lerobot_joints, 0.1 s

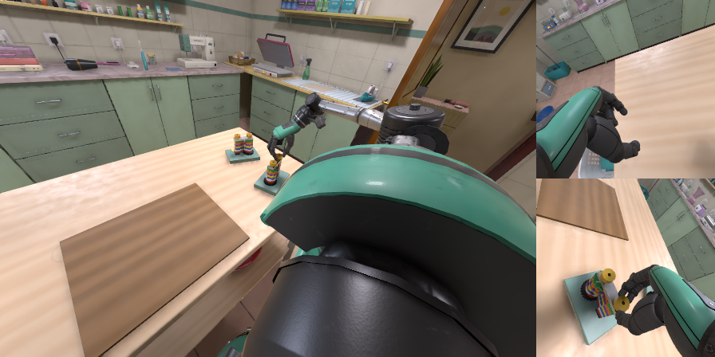R joints 76 104 -82 68 137 -74 -85, 321 -652 923, -1 0 -100, 77 64 -1, 19, tips 14 30 124, 24 66 125, 6 63 124, -10 40 63, -21 39 56. L joints 83 76 -67 106 81 -60 35, 549 302 1001, 0 -26 -97, -100 0 0, 31, tips 15 -15 124, 15 -79 125, 6 -44 74, -10 -40 66, -21 -39 60. Torso joints 233. Base. Head -61 36. Camera 102 -77 1295, 31 -71 -63, -87 -49 12
{"right_j1.pos": 76.0, "right_j2.pos": 104.4, "right_j3.pos": -81.7, "right_j4.pos": 68.0, "right_j5.pos": 136.8, "right_j6.pos": -74.1, "right_j7.pos": -85.0, "right_grip.pos": 20, "right_thumb_x.pos": 13.6, "right_thumb_y.pos": 30.4, "right_thumb_z.pos": 123.5, "right_index_x.pos": 23.8, "right_index_y.pos": 65.6, "right_index_z.pos": 124.7, "right_middle_x.pos": 5.9, "right_middle_y.pos": 63.2, "right_middle_z.pos": 124.5, "right_ring_x.pos": -9.9, "right_ring_y.pos": 40.2, "right_ring_z.pos": 63.2, "right_little_x.pos": -20.8, "right_little_y.pos": 39.1, "right_little_z.pos": 56.2, "left_j1.pos": 82.9, "left_j2.pos": 76.0, "left_j3.pos": -67.4, "left_j4.pos": 105.6, "left_j5.pos": 81.2, "left_j6.pos": -59.8, "left_j7.pos": 35.4, "left_grip.pos": 32, "left_thumb_x.pos": 14.7, "left_thumb_y.pos": -15.2, "left_thumb_z.pos": 124.1, "left_index_x.pos": 15.3, "left_index_y.pos": -78.5, "left_index_z.pos": 125.0, "left_middle_x.pos": 6.3, "left_middle_y.pos": -43.5, "left_middle_z.pos": 74.3, "left_ring_x.pos": -9.6, "left_ring_y.pos": -40.4, "left_ring_z.pos": 65.5, "left_little_x.pos": -21.2, "left_little_y.pos": -39.3, "left_little_z.pos": 59.5, "t1.pos": 233.2, "forward.pos": 0.0, "left.pos": 0.0, "turn_left.pos": 0.0, "pan.pos": -60.9, "tilt.pos": 35.7}

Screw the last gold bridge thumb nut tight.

{"right_j1.pos": 71.6, "right_j2.pos": 115.3, "right_j3.pos": -82.4, "right_j4.pos": 85.2, "right_j5.pos": 134.6, "right_j6.pos": -50.7, "right_j7.pos": -57.9, "right_grip.pos": 4, "right_thumb_x.pos": 17.6, "right_thumb_y.pos": 47.4, "right_thumb_z.pos": 118.5, "right_index_x.pos": 22.6, "right_index_y.pos": 56.8, "right_index_z.pos": 122.7, "right_middle_x.pos": 5.9, "right_middle_y.pos": 56.2, "right_middle_z.pos": 122.3, "right_ring_x.pos": -10.0, "right_ring_y.pos": 40.3, "right_ring_z.pos": 61.0, "right_little_x.pos": -20.2, "right_little_y.pos": 39.8, "right_little_z.pos": 54.2, "left_j1.pos": 82.9, "left_j2.pos": 75.9, "left_j3.pos": -67.4, "left_j4.pos": 105.5, "left_j5.pos": 81.2, "left_j6.pos": -59.8, "left_j7.pos": 35.4, "left_grip.pos": 33, "left_thumb_x.pos": 14.7, "left_thumb_y.pos": -15.2, "left_thumb_z.pos": 124.0, "left_index_x.pos": 15.3, "left_index_y.pos": -78.6, "left_index_z.pos": 125.0, "left_middle_x.pos": 6.3, "left_middle_y.pos": -43.5, "left_middle_z.pos": 74.4, "left_ring_x.pos": -9.6, "left_ring_y.pos": -40.5, "left_ring_z.pos": 65.6, "left_little_x.pos": -21.2, "left_little_y.pos": -39.5, "left_little_z.pos": 59.3, "t1.pos": 233.1, "forward.pos": 0.0, "left.pos": -0.1, "turn_left.pos": 0.0, "pan.pos": -60.8, "tilt.pos": 35.7}
